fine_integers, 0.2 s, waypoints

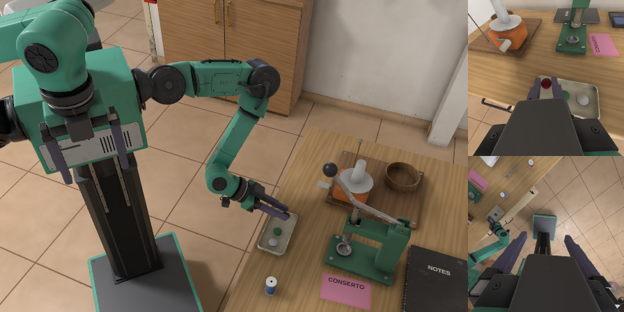R 391 8 1347, 0 0 -100, 0 -100 0, 80. L 283 452 869, 38 74 -56, 89 -46 0, 22. Camera 910 47 1850, -65 26 -71, 37 93 0
39142,835,134711,31396,-3,-35,8000,28265,45177,86910,-20596,-12614,-10907,2169

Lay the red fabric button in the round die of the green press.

39098,791,134739,31409,-4,-13,8000,36094,48722,88039,-20557,-12591,-10941,0
